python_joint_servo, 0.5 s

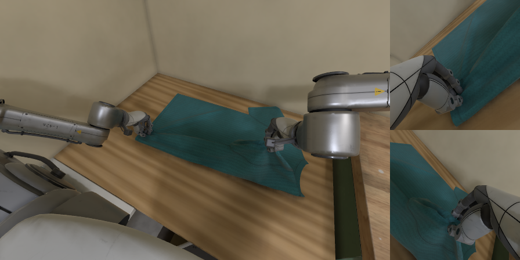R joints 102 50 -95 127 -125 64 -87, 498 -43 170, 4 1 -100, 95 32 4, 4, tips 18 43 132, 24 63 135, 6 64 135, -11 60 131. L joints 8 96 -54 126 8 -29 84, 463 445 19, 3 0 -100, -99 10 -3, 4, tips 17 -41 134, 25 -61 135, 7 -61 135, -11 -57 132. Torso joints 700. Base. Head 26 49. Camera 124 36 596, 59 29 -75, 43 -90 0
right.servo_j([1.775, 0.876, -1.653, 2.217, -2.189, 1.124, -1.520])
right.gripper.move(0.004)
right.move_thumb(0.018, 0.043, 0.132)
right.move_index(0.024, 0.063, 0.135)
right.move_middle(0.006, 0.064, 0.135)
right.move_ring(-0.011, 0.060, 0.131)
left.servo_j([0.140, 1.669, -0.950, 2.199, 0.141, -0.513, 1.464])
left.gripper.move(0.004)
left.move_thumb(0.017, -0.041, 0.134)
left.move_index(0.025, -0.061, 0.135)
left.move_middle(0.007, -0.061, 0.135)
left.move_ring(-0.011, -0.057, 0.132)
torso.move(0.700)
base.move(0.000, 0.000, 0.000)
head.move(0.449, 0.851)

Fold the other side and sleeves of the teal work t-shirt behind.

right.servo_j([1.742, 0.772, -1.631, 2.415, -2.297, 1.395, -1.221])
right.gripper.move(0.000)
right.move_thumb(0.018, 0.051, 0.130)
right.move_index(0.023, 0.058, 0.133)
right.move_middle(0.006, 0.061, 0.134)
left.servo_j([0.141, 1.665, -0.953, 2.197, 0.142, -0.514, 1.461])
left.gripper.move(0.006)
left.move_thumb(0.016, -0.040, 0.134)
left.move_ring(-0.011, -0.057, 0.131)
